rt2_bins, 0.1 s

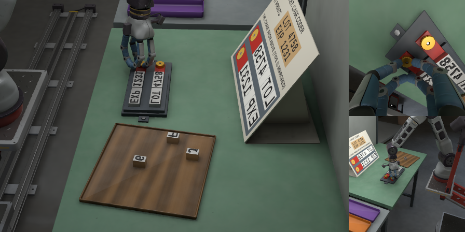R 670 224 40, -10 -10 -99, 70 -71 0, 17, tips 18 -16 146, 18 17 146, -18 5 142, -18 -5 143. Camera 856 -1201 927, -4 80 -60, 100 5 -1

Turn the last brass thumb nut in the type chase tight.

0 128 129 128 127 128 106 251 128 128 128 128 128 128 128 128 128 128 128 128
